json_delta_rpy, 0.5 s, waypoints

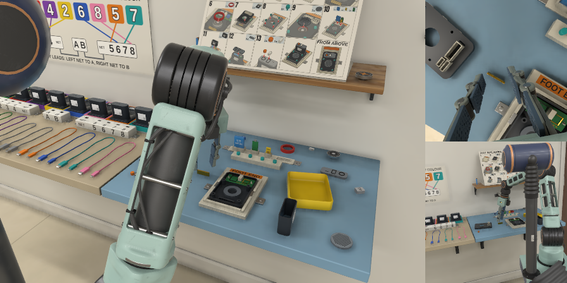R 497 251 49, 13 22 -97, 86 -51 0, 44. Base. Camera -148 -317 578, 68 56 -48, 63 -77 -1

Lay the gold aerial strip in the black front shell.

{"arm": {"position": {"x": -1.6, "y": 2.0, "z": -0.3}, "rotation": {"roll": -9.6, "pitch": 5.5, "yaw": 35.3}}, "base": {"forward": 0.0, "left": -0.1, "turn_left": 0.0}}
